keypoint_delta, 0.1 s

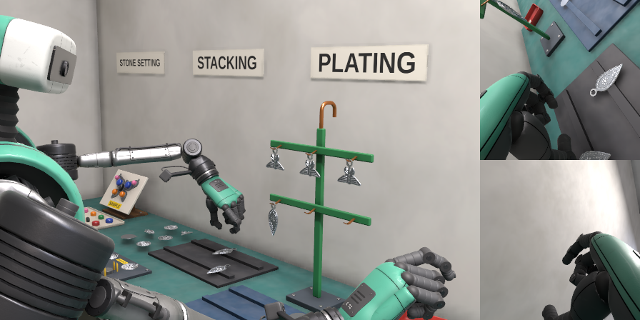R 248 291 669, 93 30 23, 30 -95 5, 39, tips 15 9 115, 15 84 116, 7 43 74, -10 41 66, -21 39 59. L -31 413 1374, 18 98 13, -64 1 77, 22, tips 16 -21 107, 17 -73 107, 6 -43 75, -10 -40 67, -22 -39 60. Base. Camera 497, 0 17 99, 100 0 0

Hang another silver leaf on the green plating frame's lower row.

R500500500502496500499504500t500501500i500500500m500500500r500500499l500500500 L508516539479505478473505485t500500500i500501500m500500500r500500500l500501499 B500500500
